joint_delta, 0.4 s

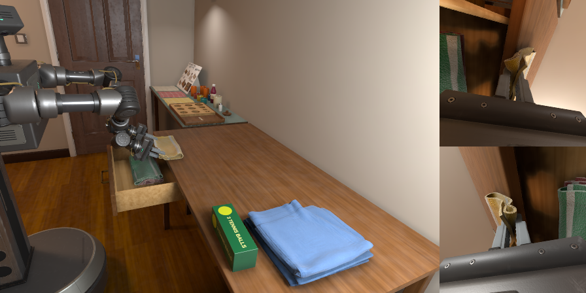R joints 89 -8 -130 97 -83 -63 126, 603 -53 775, 88 -3 -47, -47 2 -88, 12. L joints 88 20 -127 110 -37 -75 70, 610 143 775, 88 -3 -47, 47 -2 88, 11. Torso joints 626. Base. Camera 343 -1202 1353, 41 81 -41, 90 -43 6

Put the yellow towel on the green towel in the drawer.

R562517515550557590454497 L441541702517233559572498 T499 B500500500
